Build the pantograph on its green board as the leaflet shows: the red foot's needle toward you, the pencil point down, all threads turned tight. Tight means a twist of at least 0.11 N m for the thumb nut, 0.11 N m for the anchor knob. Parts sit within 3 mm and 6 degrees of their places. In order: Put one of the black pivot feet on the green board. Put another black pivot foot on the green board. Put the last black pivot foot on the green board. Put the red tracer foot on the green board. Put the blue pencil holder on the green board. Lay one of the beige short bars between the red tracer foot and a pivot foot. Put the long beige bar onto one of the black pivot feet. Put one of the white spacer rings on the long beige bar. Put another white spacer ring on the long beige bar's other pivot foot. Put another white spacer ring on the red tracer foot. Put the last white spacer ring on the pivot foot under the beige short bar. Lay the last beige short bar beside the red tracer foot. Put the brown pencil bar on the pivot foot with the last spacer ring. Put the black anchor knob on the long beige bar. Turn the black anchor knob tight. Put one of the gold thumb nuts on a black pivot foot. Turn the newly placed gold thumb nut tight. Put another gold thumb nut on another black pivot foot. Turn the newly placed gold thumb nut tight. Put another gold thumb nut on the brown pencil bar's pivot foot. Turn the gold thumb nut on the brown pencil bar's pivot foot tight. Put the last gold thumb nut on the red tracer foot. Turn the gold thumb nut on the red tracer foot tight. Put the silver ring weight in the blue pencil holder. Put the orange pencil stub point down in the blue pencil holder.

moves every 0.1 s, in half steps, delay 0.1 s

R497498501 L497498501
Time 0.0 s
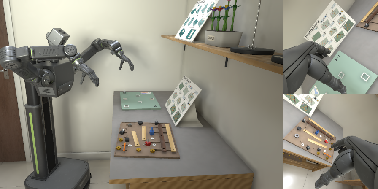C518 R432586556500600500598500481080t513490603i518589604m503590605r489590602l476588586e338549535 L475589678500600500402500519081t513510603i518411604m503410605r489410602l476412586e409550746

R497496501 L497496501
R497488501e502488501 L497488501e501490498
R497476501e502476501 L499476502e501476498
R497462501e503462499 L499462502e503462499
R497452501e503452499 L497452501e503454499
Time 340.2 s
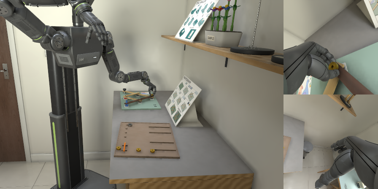C518 R459522482500600500587500451080t513490603i518589604m503590605r489590602l476588586e363485491 L530652727499600501403499475016t514476604i520448605m505447605r492466548l482466543e457597671

L496498502497622498500
L499498502498612499500
L499500502497600501500t499484495i499508498r499499499
L499500502497568501500
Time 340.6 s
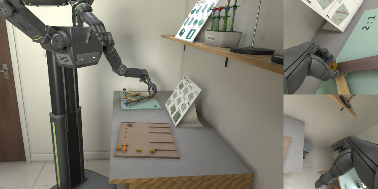C518 R459522481500600500587500451080t513490603i518589604m503590605r489590602l476588586e363485491 L531652727500600501410500544016t513477605i520448605m505447605r492465547l482465542e465584688

L496498502497536501500
hold
hold
hold
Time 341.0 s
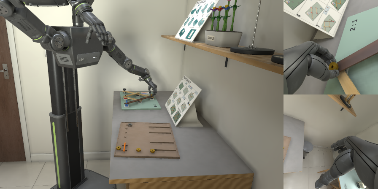C518 R459522481500600500587500451080t513490603i518589604m503590605r489590602l476588586e363485491 L531652727500600500418500558016t513477605i520448606m505447605r491465547l482465542e472577692

Lt499486496i499507498m500506498r500499500
L497498501500494500500t499494499i500503499m500503499
L497496501500470500500t500501500i500499500m500499500r500501500
L497494501500440500500t500501500r500501500
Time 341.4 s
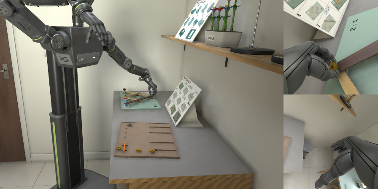C518 R459522482500600500587500451080t513490603i518589604m503590605r489590602l476588586e363485491 L531652727500600500417500556017t513477605i520448606m505446605r491464547l482465542e471577692

L496494500498408499500t500501500i500498500m500498500e417594428
L496496500499388497500t501502500i500497500m500498500
L496498500501378498500t501504500i500495500m500496500
L498498499501374498500t500506500i499491500m500495500r500502502l500500502e487558390
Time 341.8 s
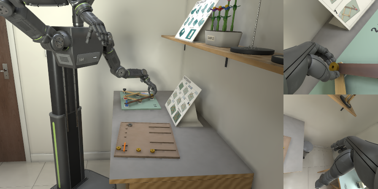C518 R459522482500600500587500451080t513490603i518589604m503590605r489590602l476588586e363485491 L530652727499600500400499494024t513480605i520444606m505443606r491465547l482465542e457595677

L498498499501374498500t500503500i499494500r500501505l501502503
L500498500501374498500m500497500r500501504l500502505
L500498500503374499500t500499500l500501503
L500498500502374501500i500501500r500499503
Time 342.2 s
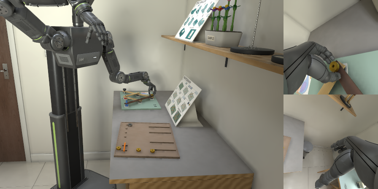C518 R459522481500600500587500451080t513490603i518589604m503590605r489590602l476588586e363485491 L530651727500600499426500433032t513484605i519438606m505439606r491467551l482467546e460600662

L500498500502374501500r500499503l501500501
L500498500503374502500l501500501
L500498500503374502500r500500502l500500501
L500496500503376502500l500500501
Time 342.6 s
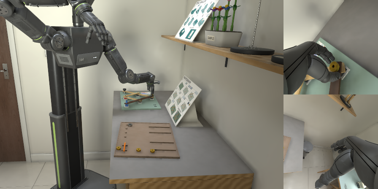C518 R459522481500600500587500451080t513490603i518589604m503590605r489590602l476588586e363485491 L530652727501600499494499400031t513483605i519439606m505438606r492466554l482467548e478595648

L500498500501382503500l500500501
L499500502499396502500l500500501
L499498502499430502500l500500501
hold
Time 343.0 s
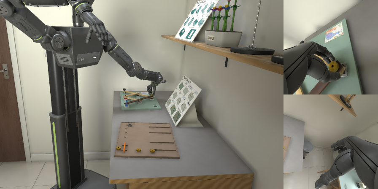C518 R459522482500600500587500451080t513490603i518589604m503590605r489590602l476588586e363485491 L531652727500600500562500421031t513483605i519439606m505438606r492466555l482467549e492581660

hold
L497496498500498500500
hold
hold
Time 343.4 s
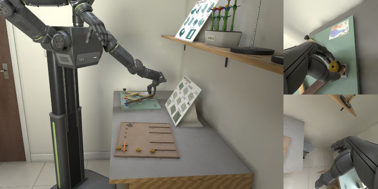C518 R459522482500600500587500451080t513490603i518589604m503590605r489590602l476588586e363485491 L530652727500600500565500424031t513483605i519439606m505438606r492466555l482467550e493579662

L499500502t499496500i500504500m500503500
Lt499494500i500506500m500506500
L497500501500502500500t500494500i500507500
Lt500494500i500507500m500506500
